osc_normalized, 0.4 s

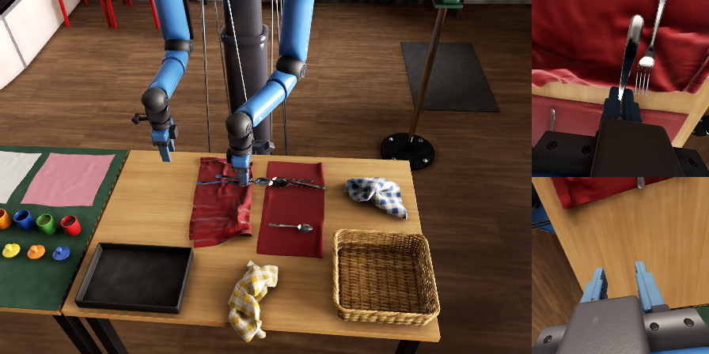R 339 -215 90, 1 0 -100, 100 0 1, 41. L 423 56 74, 0 0 -100, -100 3 0, 7. Base. Camera 1457 268 1156, -69 -9 -72, -10 99 -3

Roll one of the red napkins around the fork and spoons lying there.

[0.000, 0.000, 0.000, 0.000, 0.000, 0.000, 0.13, -0.184, -0.403, -0.059, -0.002, -0.003, 0.066, 0.99, 0.000, 0.000, 0.000]
